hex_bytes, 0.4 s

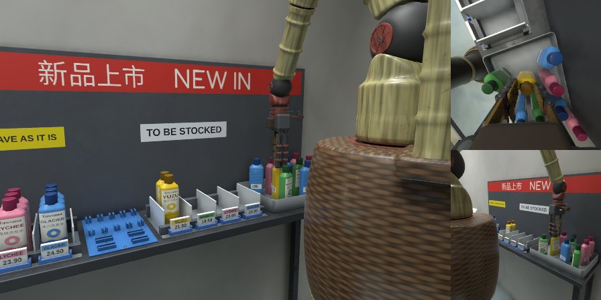R 202 221 1118, 1 100 0, -22 0 97, 38. Base. Camera 368, 0 16 99, 100 0 0

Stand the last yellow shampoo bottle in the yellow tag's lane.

7FC80880A800800800DA4800800800
